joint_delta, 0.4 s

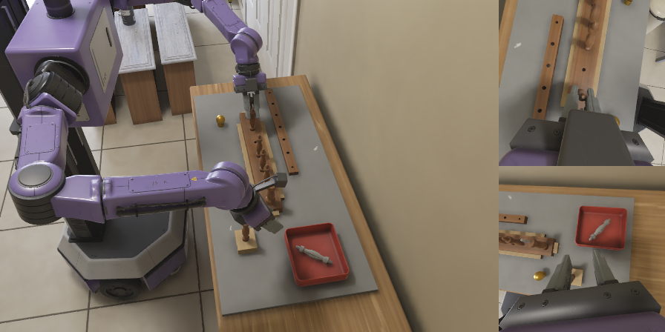R joints 125 83 49 96 84 63 -33, 556 -455 155, 46 20 -86, 40 -92 1, 40. L joints 81 28 89 90 74 68 138, 530 -23 97, 7 -47 -88, -99 -13 -1, 17. Torso joints 638. Base. Camera 487 -1022 988, 2 66 -75, 100 -3 0

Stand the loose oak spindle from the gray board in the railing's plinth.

R530683523676352602496500 L496493494491499501498483 B500500500
